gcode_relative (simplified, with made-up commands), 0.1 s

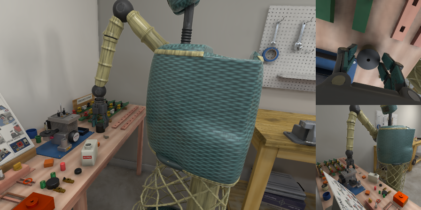R 580 -52 48, 0 -1 -100, -98 -21 0, 69. Base. Camera -151 749 529, 36 -88 -29, -91 -40 7

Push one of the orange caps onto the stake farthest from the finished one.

G91 G1 X0.2 Y-0.8 Z0.6 A0.0 B0.0 C0.0 S55.1
